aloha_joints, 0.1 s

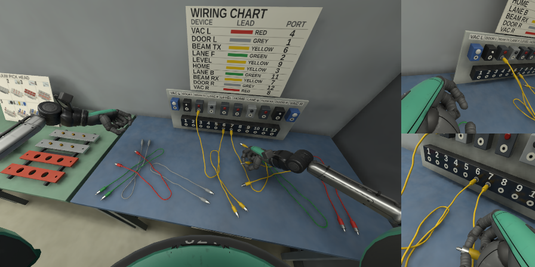R joints 1 63 -28 116 55 -36 39, 407 -193 72, -5 46 -89, 100 10 -1, 3, tips 18 33 108, 19 55 110, 6 46 62, -10 43 55, -22 42 50. L joints 25 65 -24 87 117 -61 -2, 482 290 217, -22 -73 -65, -97 24 5, 11, tips 17 -28 106, 17 -66 108, 6 -43 74, -10 -40 66, -22 -39 60. Torso joints 384. Base. Head 0 45. Camera 89 0 594, 70 0 -72, 0 -100 0
[0.437, 1.127, -0.423, 1.511, 2.051, -1.058, -0.036, 0.12, 0.017, -0.028, 0.106, 0.017, -0.066, 0.108, 0.006, -0.043, 0.074, -0.010, -0.040, 0.066, -0.022, -0.039, 0.060, 0.019, 1.095, -0.484, 2.022, 0.953, -0.623, 0.678, 0.03, 0.018, 0.033, 0.108, 0.019, 0.055, 0.110, 0.006, 0.046, 0.062, -0.010, 0.043, 0.055, -0.022, 0.042, 0.050, 0.384, 0.000, 0.000, 0.000, -0.002, 0.784]

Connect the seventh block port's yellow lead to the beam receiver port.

[0.437, 1.127, -0.423, 1.511, 2.050, -1.057, -0.035, 0.12, 0.017, -0.028, 0.106, 0.017, -0.066, 0.108, 0.006, -0.043, 0.074, -0.010, -0.040, 0.066, -0.022, -0.039, 0.060, 0.020, 1.016, -0.548, 2.023, 0.835, -0.649, 0.667, 0.00, 0.018, 0.042, 0.102, 0.022, 0.042, 0.101, 0.006, 0.046, 0.062, -0.011, 0.044, 0.055, -0.021, 0.042, 0.050, 0.384, 0.000, 0.000, 0.000, -0.001, 0.782]
